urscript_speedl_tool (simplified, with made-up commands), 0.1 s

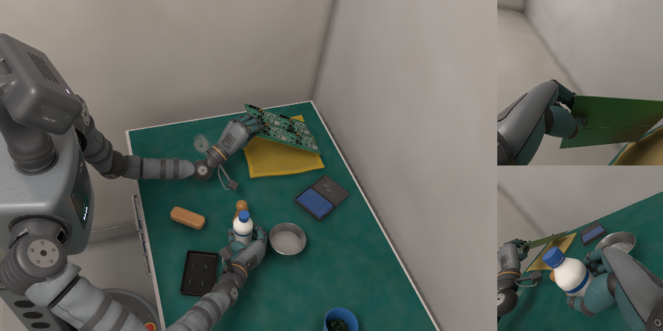R 55 1083 669, -28 34 90, 95 -1 30, 42, tips 15 17 124, 21 73 125, 4 75 125, -12 76 122, -28 71 109. L 98 1021 998, 66 26 71, -27 96 -9, 0, tips 16 -42 123, 22 -53 125, 7 -52 125, -12 -54 120, -28 -50 110. Camera 1143, 5 77 64, 100 -7 0

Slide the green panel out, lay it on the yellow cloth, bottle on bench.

right: speedl(in_tool([0.000, 0.000, 0.000, 0.00, 0.00, 0.00]), a=5)
right: rq_move(182)
right: set_thumb([0.000, 0.000, 0.000])
right: set_index([0.000, 0.000, 0.000])
right: set_middle([0.000, 0.000, 0.000])
right: set_ring([0.000, 0.000, 0.000])
right: set_little([0.000, 0.000, 0.000])
left: speedl(in_tool([0.013, 0.114, -0.001, -0.51, 0.01, -0.03]), a=5)
left: rq_move(255)
left: set_thumb([-0.007, 0.013, 0.011])
left: set_index([0.000, 0.000, 0.000])
left: set_middle([-0.001, 0.007, -0.018])
left: set_ring([0.000, 0.000, 0.000])
left: set_little([0.000, 0.000, 0.000])
